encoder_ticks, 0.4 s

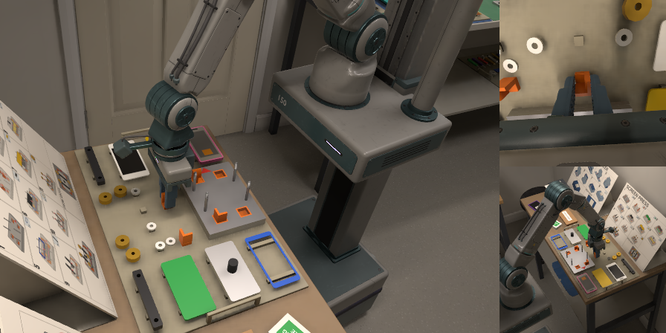R joints -7 43 2 106 -2 31 17, 556 77 31, 1 0 -100, -11 -99 0, 19. Torso joints 549. Base. Camera 878 689 746, -49 -57 -66, -83 54 14
1966,2533,2070,3254,2022,2401,2239,19,549,0,0,2048

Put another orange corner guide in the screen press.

1970,2448,2074,3280,2026,2460,2236,13,549,0,0,2048
